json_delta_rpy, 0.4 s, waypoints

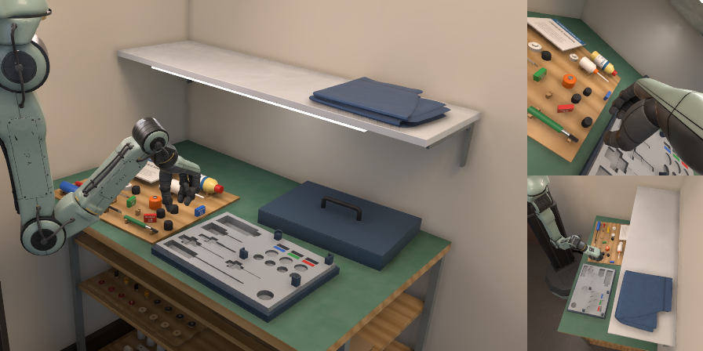R 403 182 911, 0 0 -100, 61 79 0, 38, tips 20 26 149, 30 82 150, 8 83 150, -14 48 80. Base. Camera 467 -1253 1625, 11 91 -40, 99 -9 6

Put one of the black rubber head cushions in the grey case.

{"arm": {"position": {"x": -23.8, "y": 14.9, "z": -37.2}, "rotation": {"roll": 0.3, "pitch": 0.1, "yaw": 7.3}, "grip": 0.30, "thumb": {"thumb_x": 0.1, "thumb_y": 3.1, "thumb_z": 0.0}, "index": {"index_x": 0.0, "index_y": 0.7, "index_z": 0.0}, "middle": {"middle_x": 0.0, "middle_y": 0.6, "middle_z": 0.0}, "ring": {"ring_x": 1.0, "ring_y": 0.0, "ring_z": -0.2}}}
